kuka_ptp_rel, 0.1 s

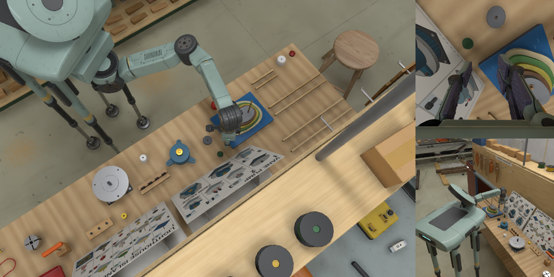R joints -40 107 80 83 75 102 110, 784 -28 108, 1 1 -100, -42 91 1, 44. Torso joints 606. Base. Camera 880 -466 1412, -12 29 -95, 91 41 1

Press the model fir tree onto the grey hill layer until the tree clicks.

PTP_REL {A1 1.04, A2 -0.99, A3 0.32, A4 0.62, A5 0.65, A6 -0.66, A7 3.89}
